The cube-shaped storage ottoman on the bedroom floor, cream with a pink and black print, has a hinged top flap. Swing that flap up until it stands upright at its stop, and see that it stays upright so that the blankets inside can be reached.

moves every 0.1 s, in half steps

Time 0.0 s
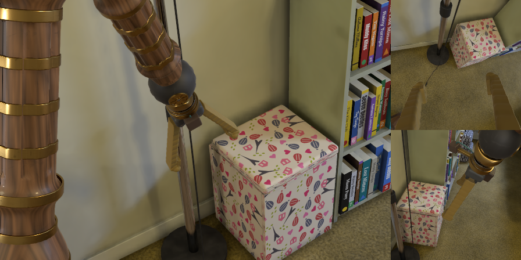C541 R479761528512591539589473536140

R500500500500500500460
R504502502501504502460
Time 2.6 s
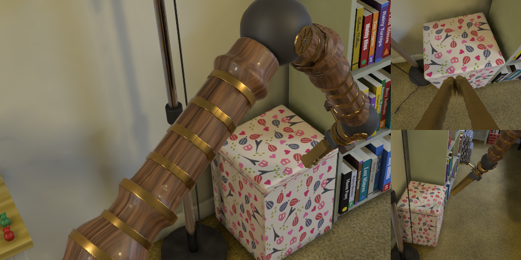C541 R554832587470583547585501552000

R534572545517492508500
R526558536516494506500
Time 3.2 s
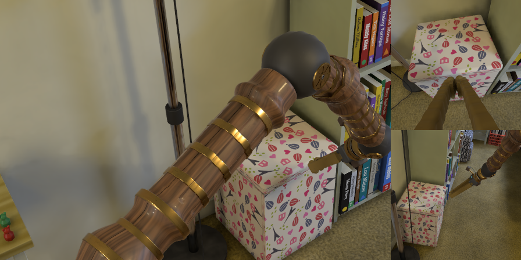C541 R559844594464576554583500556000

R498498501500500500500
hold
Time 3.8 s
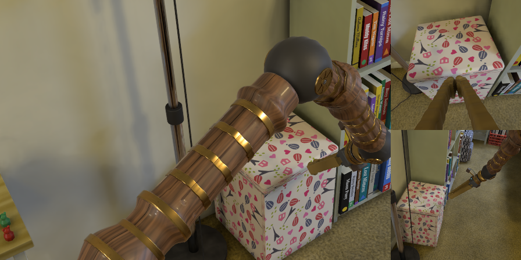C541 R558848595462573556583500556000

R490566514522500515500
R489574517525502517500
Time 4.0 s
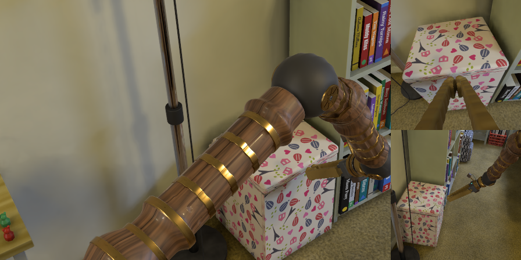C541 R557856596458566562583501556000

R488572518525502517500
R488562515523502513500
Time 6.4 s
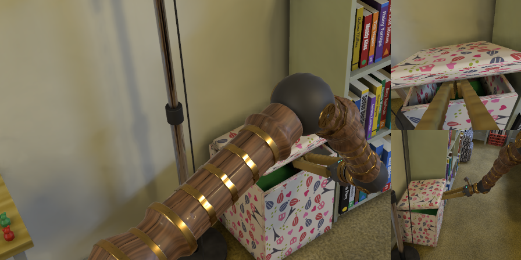C541 R548851610451547573583500555000

R492432510495500496500
R488416518491500494500
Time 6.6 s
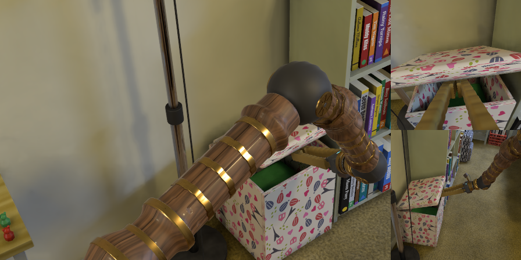C541 R547843611452549572583500555000

R484406523488500493500
R479404530485500491500
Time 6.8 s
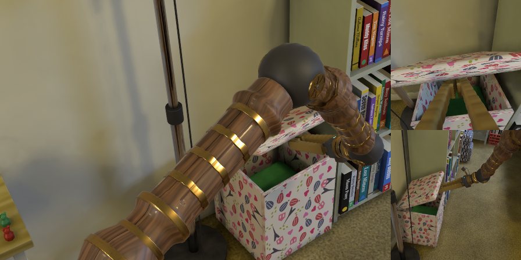C541 R545833614454554570583500555000

R477404534482498488500
R473408539481498486500
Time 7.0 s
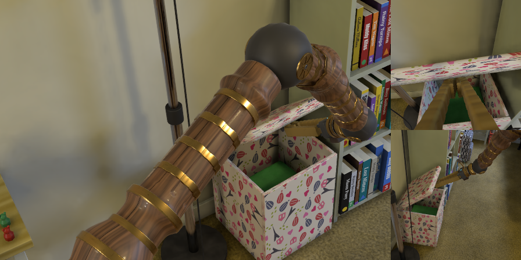C541 R542823618456561566583500556000

R469412544480500487500
R466418551478500485500
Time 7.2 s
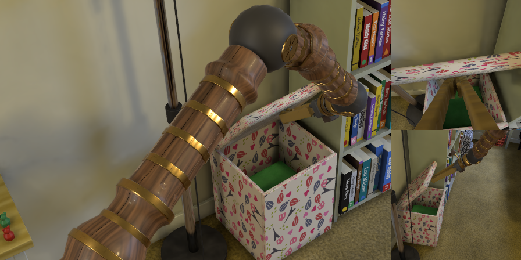C541 R539814623459568561583500556000

R462422556478500485500
R459428561482500488500
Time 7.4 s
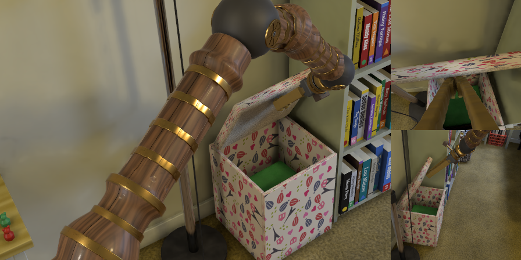C541 R535806629463575555583500556000

R456434565485500488500
R458448563486500490500
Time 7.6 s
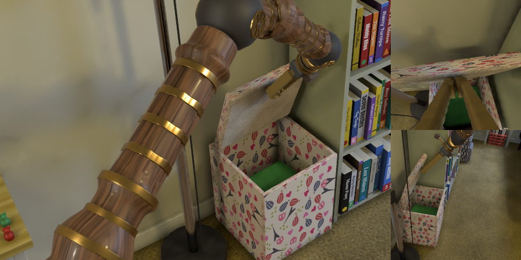C541 R530800636466579550583500556000

R460458560490500492500
R466470551495500496500
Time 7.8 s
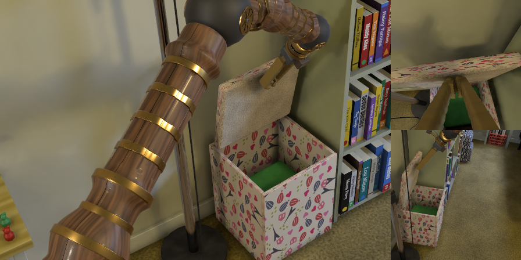C541 R526796643468582547583500556000

R470478541499500498500
R478486531499500498500
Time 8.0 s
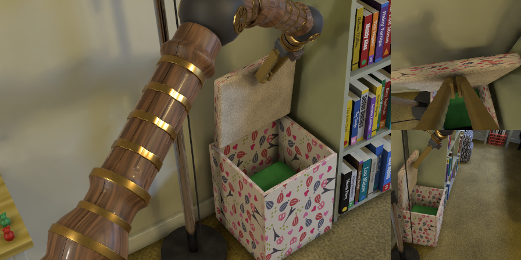C541 R523794647469583546583500556000

R482490526
R486492519
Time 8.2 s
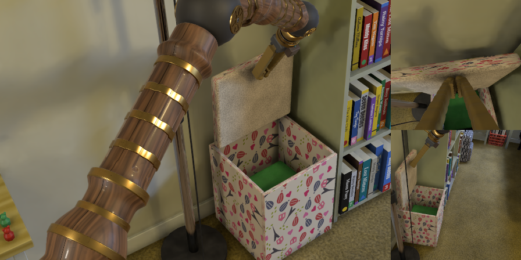C541 R521793649469583546583500556000

R492496513
R494498509
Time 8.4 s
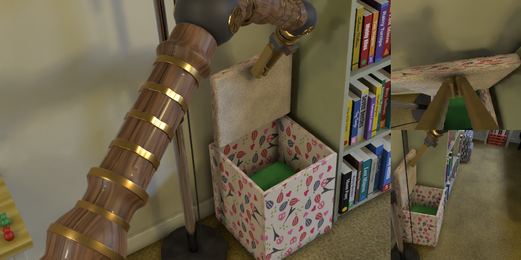C541 R521792650469583546583500556000

hold
hold
R500500500500500500540
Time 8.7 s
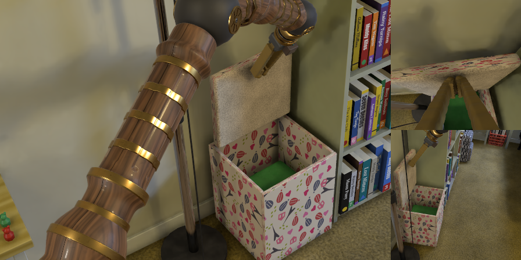C541 R520792650469583546583500556000

R506498491500500500540
R515498478501500502540
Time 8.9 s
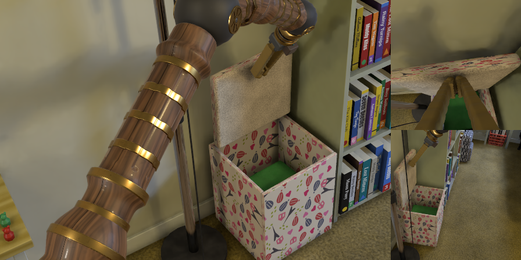C541 R521792650469583546583500556000

R525494462503500501540
R538494444501500502540
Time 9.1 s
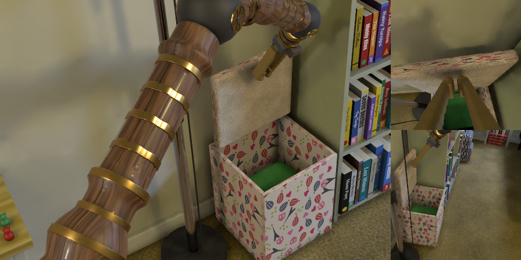C541 R523792647469583546583500556007

R546486432501500502540
R550486424501500502540
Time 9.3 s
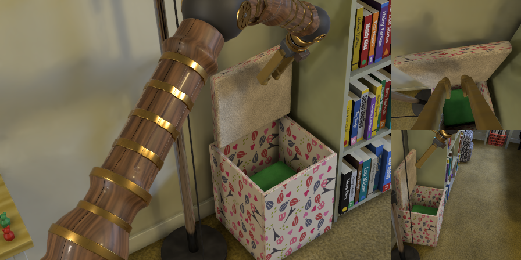C541 R528791638469582547583500556029

R554480422501500502540
R554478422500500500540
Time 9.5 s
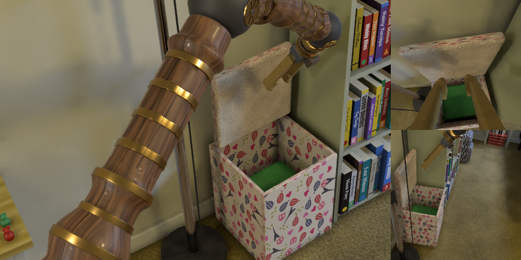C541 R534789630468581548583500555047

R554476422500500500540
R552474425498498501540
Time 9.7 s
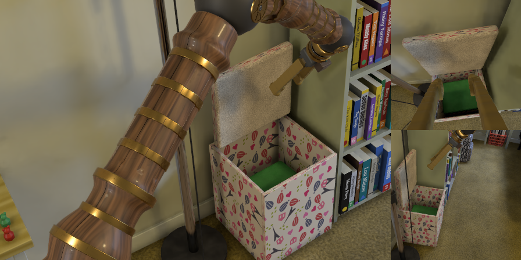C541 R540786621468581549584499555065

R544476433498498501540
R538478444498500501540
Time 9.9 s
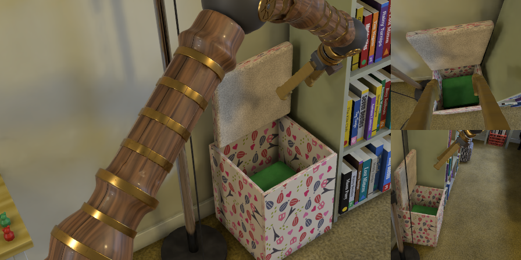C541 R545783613468581549583499556083

R526486459498500501540
R517490475500498500540
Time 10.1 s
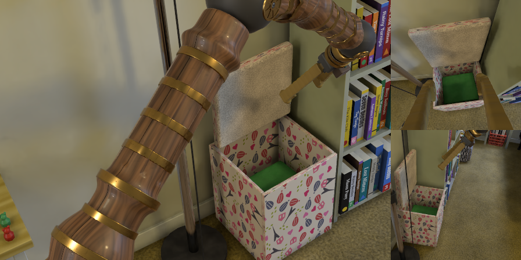C541 R549782609468581549583500555101

R507494488500498500539
hold
